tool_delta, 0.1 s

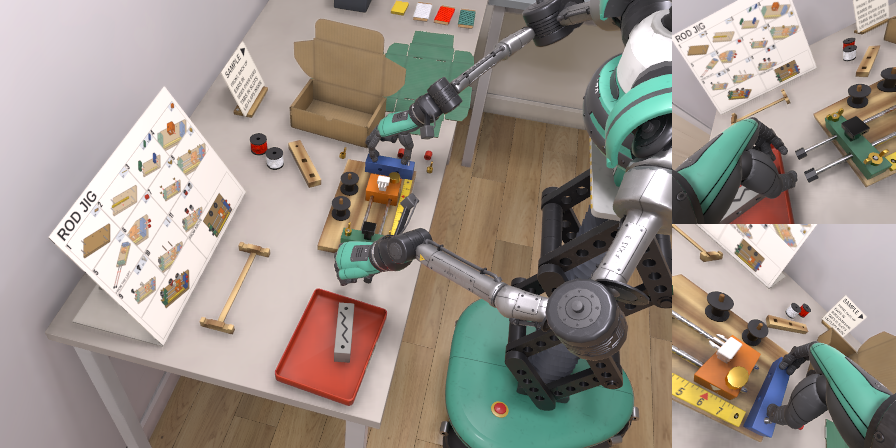R 140 1087 1187, 0 100 1, -97 0 25, 54, tips 15 12 124, 23 81 125, 6 81 125, -10 40 66, -22 39 60. L 53 1072 830, 7 97 25, 97 -1 -25, 15, tips 15 -26 124, 15 -68 125, 7 -44 75, -10 -40 66, -21 -39 59. Base. Camera 1157, 1 75 67, 100 -1 0

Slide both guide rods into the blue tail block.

R500498508501500500502t500499500i500500500m500501501r500500500l501499500 L500499501500500500501t500500500i500500500m500500500r500500500l500500500 B500500500
